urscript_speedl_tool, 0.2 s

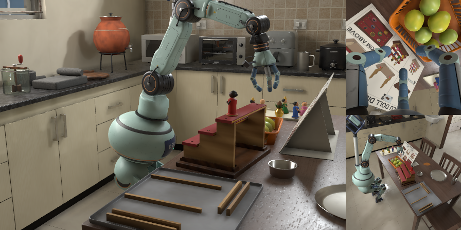R 382 282 1629, 19 98 -4, 3 4 100, 52, tips 0 -34 147, 30 17 147, -30 17 147. Base. Camera 1261, 0 24 97, 100 1 0

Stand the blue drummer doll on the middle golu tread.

speedl(in_tool([-0.107, 0.203, 0.075, -0.15, 0.02, -0.74]), a=5)
rq_move(162)
set_thumb([0.000, 0.000, 0.000])
set_index([0.000, 0.000, 0.000])
set_middle([0.000, 0.000, 0.000])
set_base([0.000, 0.000, 0.00])
